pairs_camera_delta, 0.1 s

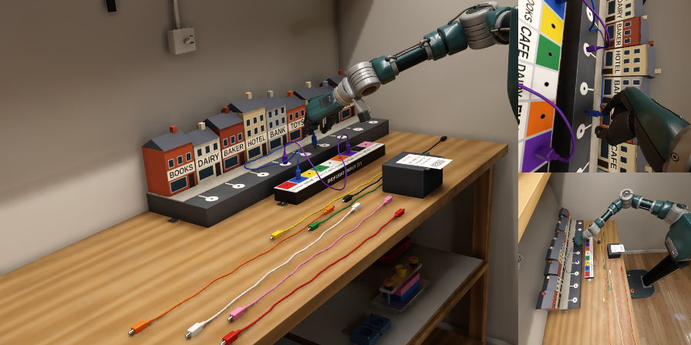R 167 -120 1708, -3 52 85, -99 11 -11, 13, tips 15 27 125, 15 67 126, 6 43 75, -10 40 66, -21 39 60. Base. Camera 550, -8 -94 -32

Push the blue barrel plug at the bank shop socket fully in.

position x=+7 y=+4 z=+6 rotation rx=-6.8 ry=+3.5 rz=+3.0 grip=+1 thumb thumb_x=+0 thumb_y=+0 thumb_z=-1 index index_x=+0 index_y=+0 index_z=-1 middle middle_x=+0 middle_y=+0 middle_z=+0 ring ring_x=+0 ring_y=+0 ring_z=+0 little little_x=+0 little_y=+0 little_z=+0
